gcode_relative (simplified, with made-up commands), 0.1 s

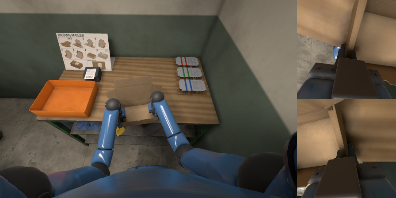R 509 -70 836, 10 1 -100, 10 -100 0, 13. L 470 169 837, 9 1 -100, 11 -99 0, 13. Base. Head -3 56. Camera 97 -4 1626, 56 -3 -83, -5 -100 0

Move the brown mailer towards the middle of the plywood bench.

T1 G91 G1 X2.0 Y0.9 Z7.9 A0.0 B-0.5 C0.0 S3.4
T2 G91 G1 X0.2 Y1.9 Z6.0 A0.5 B0.0 C0.0 S3.4
